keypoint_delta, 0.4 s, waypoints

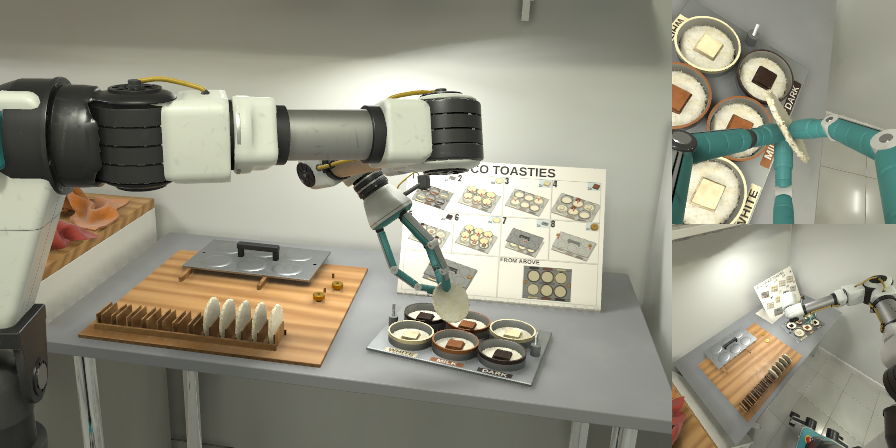R 190 524 1197, 57 75 -33, -45 -6 -89, 3, tips 0 -6 199, 10 5 199, -5 2 199. Base. Camera 1421, 0 32 95, 100 -1 0

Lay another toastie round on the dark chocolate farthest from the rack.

R564564492538454487553442494t500504499i493495497m505497498 B500500500
